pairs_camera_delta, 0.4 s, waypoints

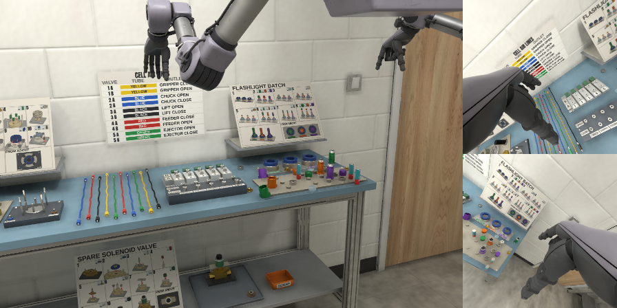R 579 -316 1361, 3 96 28, -30 -26 92, 72, tips 15 -12 123, 26 105 125, 5 44 74, -11 40 66, -27 37 60. L -231 -266 1277, 3 96 28, 30 26 -92, 96, tips 15 12 123, 26 -105 124, 5 -106 125, -16 -106 122, -40 -102 103. Base. Camera 1402, -3 -96 -28

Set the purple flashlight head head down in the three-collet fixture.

R: position x=+0 y=+0 z=+0 grip=-1 thumb thumb_x=+0 thumb_y=+0 thumb_z=+0 index index_x=+0 index_y=-1 index_z=+0 middle middle_x=+0 middle_y=+0 middle_z=+0 ring ring_x=+0 ring_y=+0 ring_z=+0 little little_x=+0 little_y=+0 little_z=+0 | L: position x=+0 y=-1 z=+0 | base forward=+7 left=+0 turn_left=+1.4
